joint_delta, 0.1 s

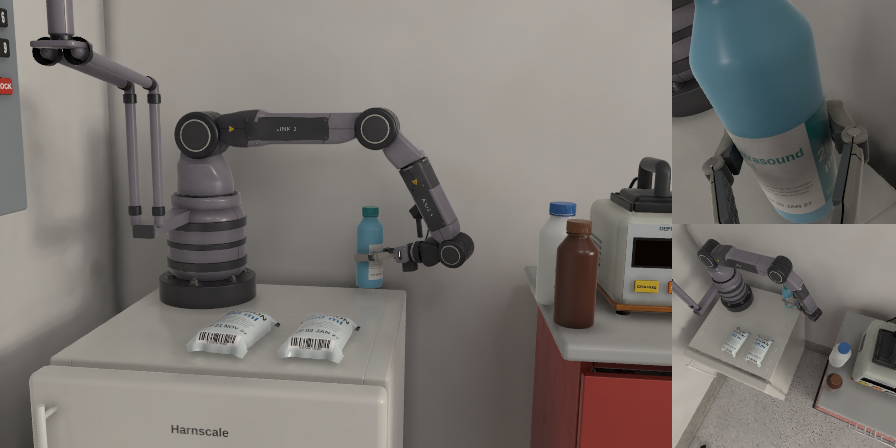R joints 3 83 70 21 106 10, 336 53 90, -91 39 -17, 40 92 0, 54. Camera 484 -1396 406, -15 97 -17, 99 15 0

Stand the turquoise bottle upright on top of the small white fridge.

R500509491500499500491
